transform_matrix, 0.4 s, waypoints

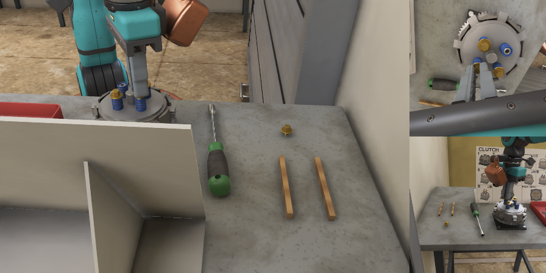R 580 200 117, 0 0 -100, -92 -39 0, 9. Camera 1064 284 391, -79 2 -61, 3 100 0
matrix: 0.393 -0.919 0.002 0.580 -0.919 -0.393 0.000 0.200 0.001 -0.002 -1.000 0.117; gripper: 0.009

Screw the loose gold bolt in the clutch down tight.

matrix: -0.610 -0.792 -0.002 0.580 -0.792 0.610 -0.002 0.199 0.002 0.000 -1.000 0.117; gripper: 0.000
